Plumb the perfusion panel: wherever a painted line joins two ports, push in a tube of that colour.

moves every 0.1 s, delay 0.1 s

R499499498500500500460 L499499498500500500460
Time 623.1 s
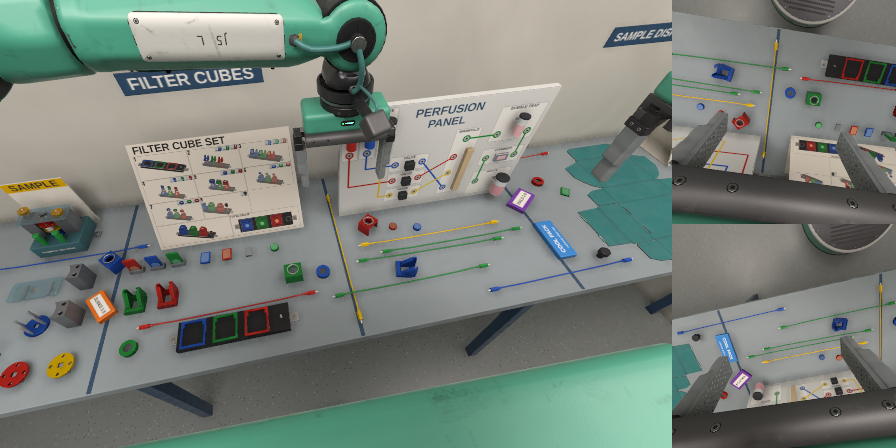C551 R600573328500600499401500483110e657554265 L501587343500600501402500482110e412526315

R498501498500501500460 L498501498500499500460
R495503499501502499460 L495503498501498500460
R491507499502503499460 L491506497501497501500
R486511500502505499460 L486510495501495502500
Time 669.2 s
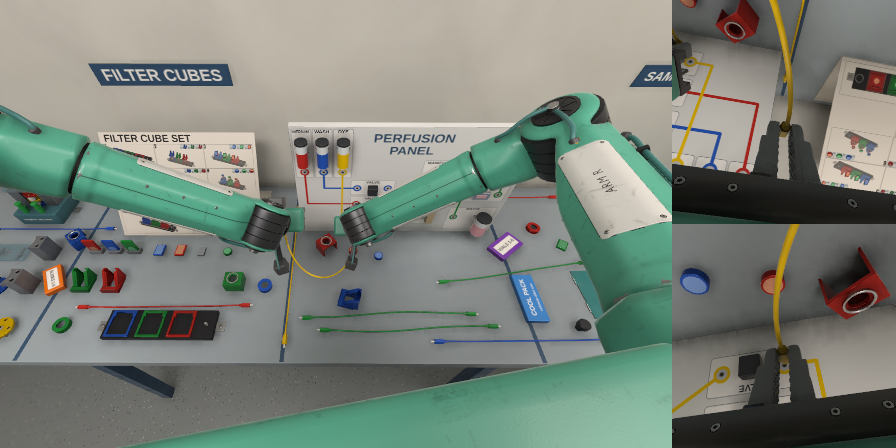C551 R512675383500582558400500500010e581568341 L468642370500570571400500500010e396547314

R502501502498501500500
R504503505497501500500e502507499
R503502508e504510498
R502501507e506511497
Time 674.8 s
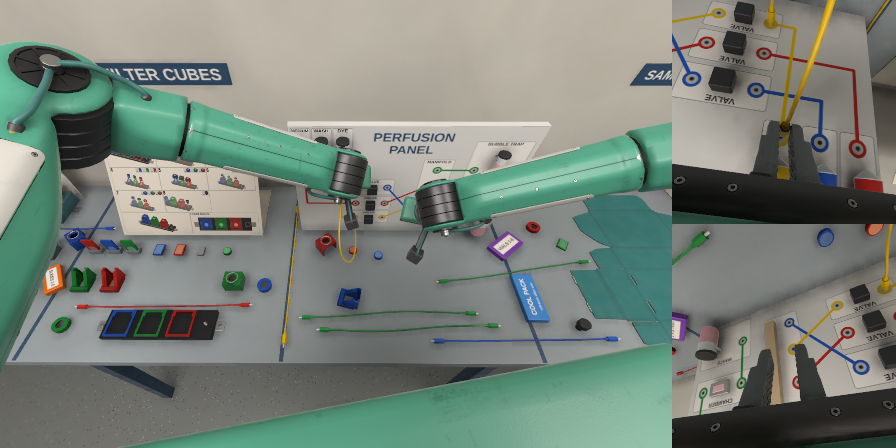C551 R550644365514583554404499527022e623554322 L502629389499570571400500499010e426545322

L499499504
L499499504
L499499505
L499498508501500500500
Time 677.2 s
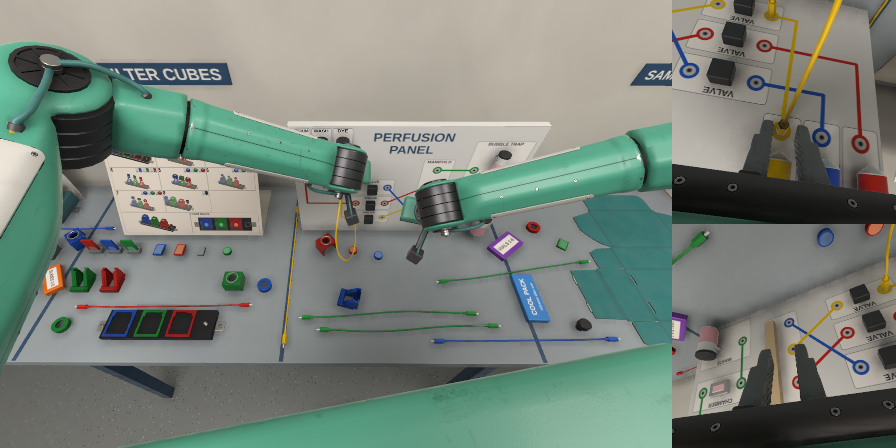C551 R550644365514583554404499527022e623554322 L501627389498570571400500497022e426544321

R497495498 L493486471500488499500
R495492498500499500500 L489488472500485499500
R494490497 L484490477500483499500
R493489497500499499500 L480493481500481498500
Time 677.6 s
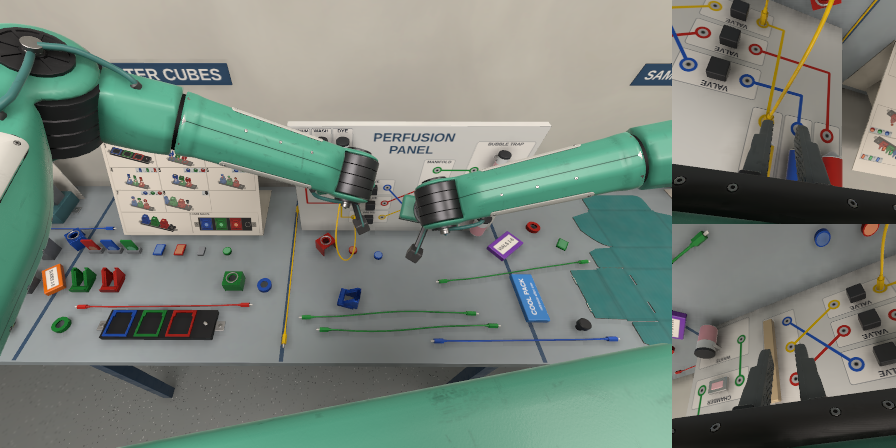C551 R548641364513583554403499526022e622552322 L496622377483570569404502473022e426540321

R492488498 L477494484500480498500
R492487498500499500500 L475496485500480499500
R492488497500499500500 L475496486500480499500
R493488496500499500500 L477496485500480498500
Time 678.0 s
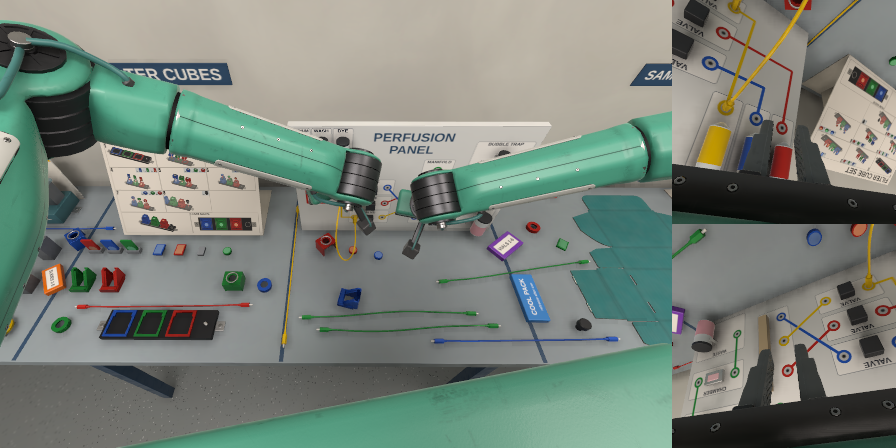C551 R546637364513583554403500525022e621550323 L488621372467571563414504450022e424540321

R492488496501499500500 L477497484500480498500
R491488497501499500500 L477498483500480499500
R491489497500499500500 L477498482500479499500
R491489497500499500500 L478499482500479498500
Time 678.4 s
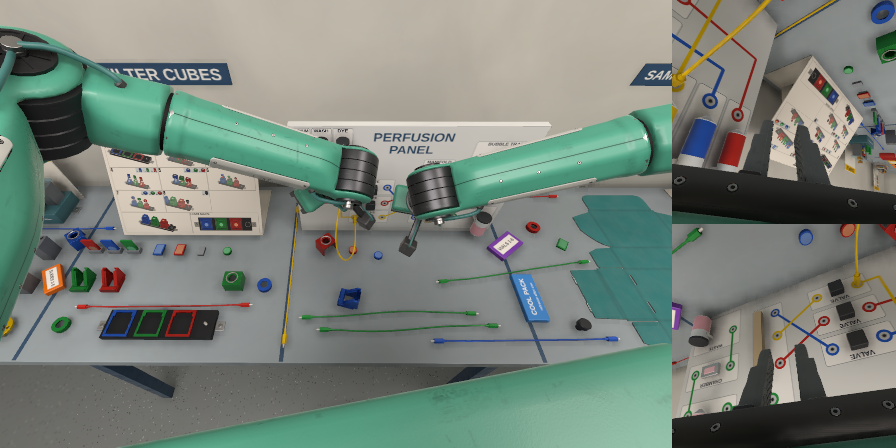C551 R542632363512583554403499523022e620548324 L477620364451572549435507424022e422541321

R491490497500499499500 L479500481500480498500
R490490496500499499500 L479502480500480499500
R490489496500498500500 L480503480500480499500e498500500
R490489497 L481504480500480498500e499493499
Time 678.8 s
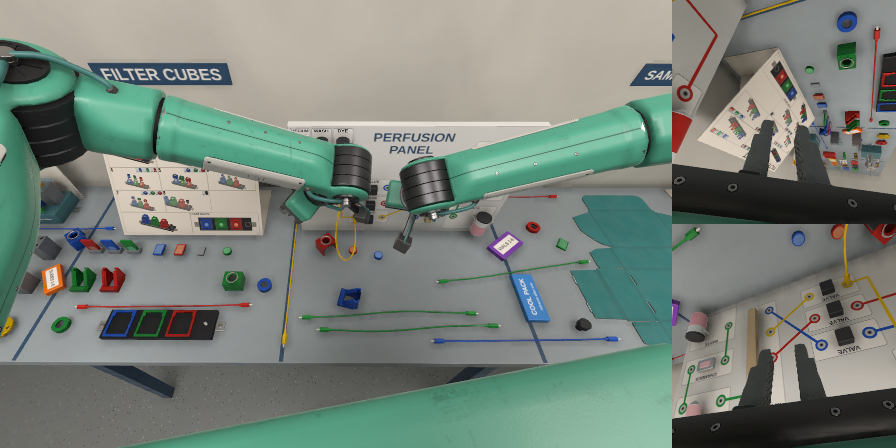C551 R539629362512583554402500521022e618546325 L470621357442573535457508410022e419543320

R490490497 L482504480500480498500e498495499
R490492496501499500500 L483507478499480498500e499495499
R490492496 L485507480499481499500e499496499
R493495497 L491503487500488499500e500500500
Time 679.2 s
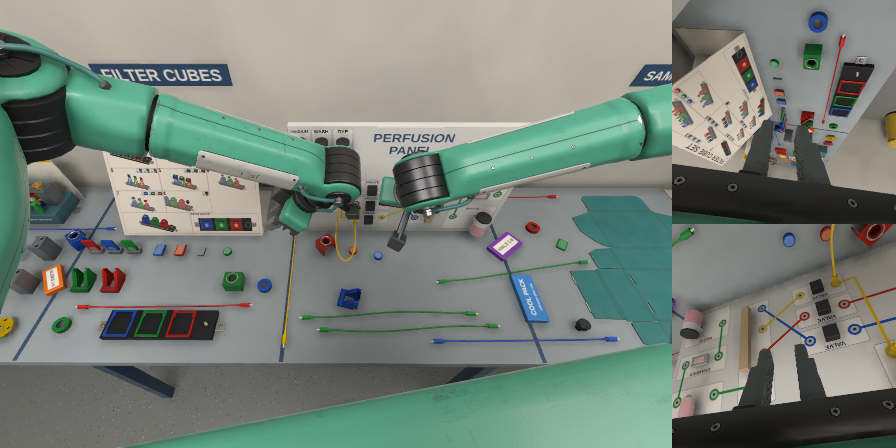C551 R535625361511583555402499520022e615545327 L463624349436575517484509402022e419540320

Le499502500
L499499498
hold
R499498499 L499500497500499500500
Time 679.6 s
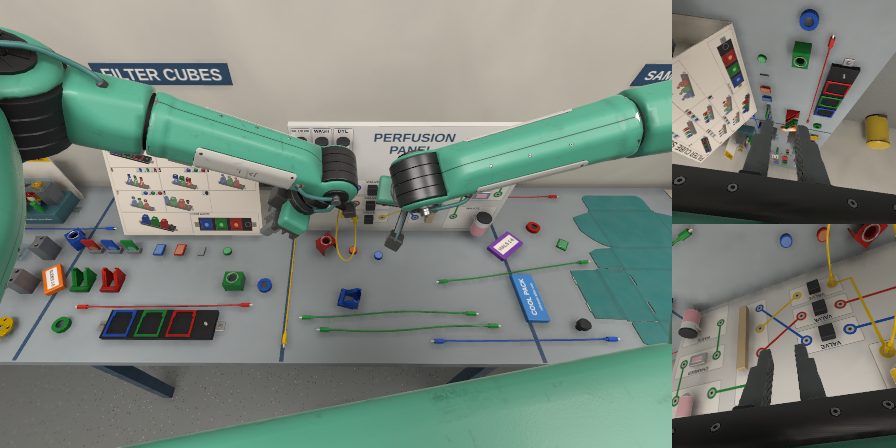C551 R535625361511583555402499520022e614545327 L463624348436575515488509401022e418540320

R494496498 L495504490500492499500
R490494496500499500500 L490509482500484499500
R487493495 L489512479500480498500
R487494496500499499500 L490513478500480498500
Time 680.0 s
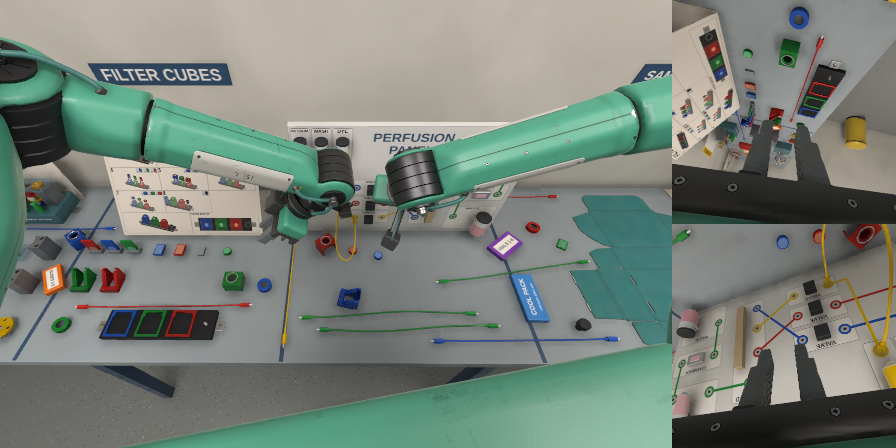C551 R531623360510583555402500519022e612544328 L459629341436577500511509401022e415544320

R487496496500499499500 L493514478500480498500e497504500
R487497495500499500500 L495515478500480499500e500500500
R487498495500499500500 L497515479500480498500e497507500
R487499495501498500500 L498517479500480498500
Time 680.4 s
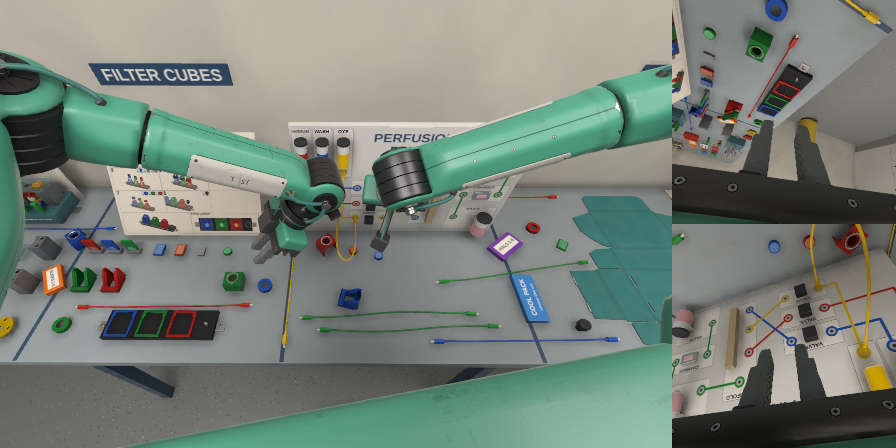C551 R526622359510583555402500517022e607543331 L458634334439578484536509407022e413546320

R486500496 L499517481500480498500
R486502496500499500500 L500517481500480498500
R487503496 L502518481500480498500
R488504496500499500500 L503518482500480498500
